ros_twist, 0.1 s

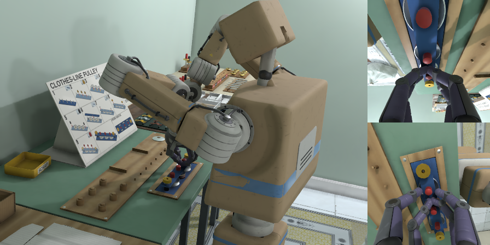R 288 -67 47, 0 0 -100, -100 7 0, 26, tips 0 -22 146, 0 21 147. L 284 -37 42, 8 -42 -90, 98 19 0, 0, tips 0 3 143, 0 -6 144. Base. Camera -325 1147 635, 44 -84 -32, -87 -49 9

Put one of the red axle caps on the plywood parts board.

right_twist: {linear: {x: 0.000, y: 0.002, z: -0.013}, angular: {x: 0.00, y: 0.00, z: 0.00}}
right_gripper: {position: 0.026}
right_thumb: {thumb_x: 0.000, thumb_y: 0.000, thumb_z: 0.000}
right_index: {index_x: 0.000, index_y: 0.000, index_z: 0.000}
left_twist: {linear: {x: 0.000, y: 0.000, z: 0.000}, angular: {x: 0.00, y: 0.00, z: 0.00}}
left_gripper: {position: 0.000}
left_thumb: {thumb_x: 0.000, thumb_y: 0.000, thumb_z: 0.000}
left_index: {index_x: 0.000, index_y: 0.000, index_z: 0.000}
cmd_vel: {linear: {x: 0.000, y: 0.000}, angular: {z: 0.00}}
